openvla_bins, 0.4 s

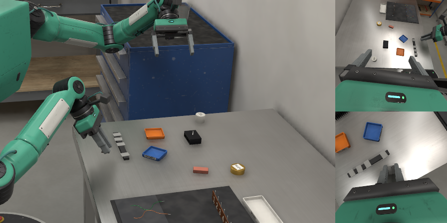R -184 107 1682, 49 81 34, -8 42 -90, 20. L 23 -202 1891, 13 90 -41, -98 6 -18, 110. Camera 873, 5 -90 -43

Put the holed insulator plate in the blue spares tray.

194 111 137 130 105 114 35 128 128 128 128 128 128 255
